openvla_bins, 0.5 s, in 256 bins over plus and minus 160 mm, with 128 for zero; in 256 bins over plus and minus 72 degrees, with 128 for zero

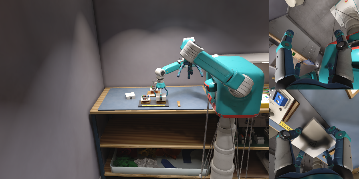R 236 51 1910, 7 93 36, 99 -2 -13, 80, tips 0 -47 123, 46 0 123, 0 46 123, -47 0 123. L 351 -90 1344, 0 99 -13, 14 13 98, 126, tips 0 73 123, 73 0 123, 0 -73 123, -73 0 123. Base. Camera 864, -7 -93 -37

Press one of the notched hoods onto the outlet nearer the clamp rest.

128 126 127 128 128 128 175 128 97 136 170 126 144 127 170 145 85 126 144 128 128 128 128 128 128 255 128 128 128 128 128 128 128 128 128 128 128 128 128 128 128
